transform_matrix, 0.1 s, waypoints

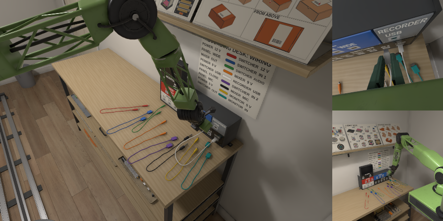R 1062 -165 918, 57 8 -82, 14 -99 0, 16. Base. Camera 483 -692 1676, 41 65 -65, 85 -53 1
matrix: 0.809 0.139 0.572 1.062 0.111 -0.990 0.084 -0.165 0.578 -0.004 -0.816 0.918; gripper: 0.016
base: 0.000 0.000 0.000

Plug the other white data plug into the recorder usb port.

matrix: 0.809 0.134 0.573 1.070 0.108 -0.991 0.078 -0.180 0.578 -0.001 -0.816 0.920; gripper: 0.000
